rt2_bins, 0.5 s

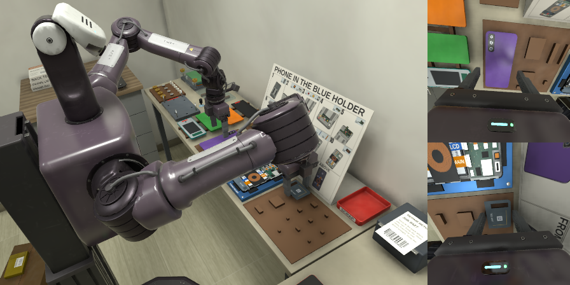R 550 -117 24, 0 0 -100, 100 0 0, 61. L 480 251 72, 0 0 -100, 0 -100 0, 83. Base. Camera 75 -651 723, 31 75 -58, 88 -45 -11

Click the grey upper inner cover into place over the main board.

0 128 127 128 127 128 128 138 128 127 128 128 128 128 63 128 128 128
